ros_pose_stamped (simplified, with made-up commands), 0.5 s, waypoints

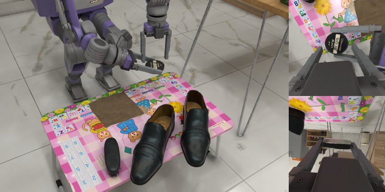R 500 91 399, 23 88 -42, -97 26 0, 76. L 500 89 438, 0 0 -100, -26 -97 0, 80. Camera 1243 -422 979, -66 41 -63, 52 85 1
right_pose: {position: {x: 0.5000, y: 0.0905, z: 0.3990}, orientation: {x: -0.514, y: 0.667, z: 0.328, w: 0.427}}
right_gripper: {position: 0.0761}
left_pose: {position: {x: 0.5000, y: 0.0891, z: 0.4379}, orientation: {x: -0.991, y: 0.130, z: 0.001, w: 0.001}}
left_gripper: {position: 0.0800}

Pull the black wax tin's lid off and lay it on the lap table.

right_pose: {position: {x: 0.4998, y: 0.0907, z: 0.3994}, orientation: {x: -0.514, y: 0.668, z: 0.327, w: 0.427}}
right_gripper: {position: 0.0619}
left_pose: {position: {x: 0.4997, y: 0.0908, z: 0.4080}, orientation: {x: -0.991, y: 0.130, z: 0.001, w: 0.000}}
